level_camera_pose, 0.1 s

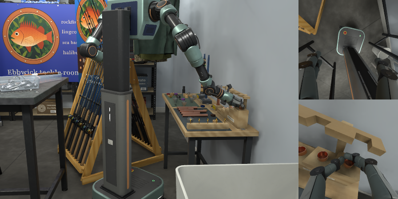R 549 369 1482, 86 48 14, 33 -33 -88, 8, tips 0 -16 145, 12 -2 142, -12 19 147. L -192 381 1950, 9 97 -20, 85 -19 -50, 126, tips 0 75 145, 12 -74 147, -12 -74 147. Base. Camera 496, 0 22 97, 100 -1 0
R637592620586548514533467412008t500500500i500500500m500500500 L452595737509597480585481450126t500500500i500500500m500500500 B500500500

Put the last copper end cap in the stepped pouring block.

R637592620586549514533467411000t500507497m500487496
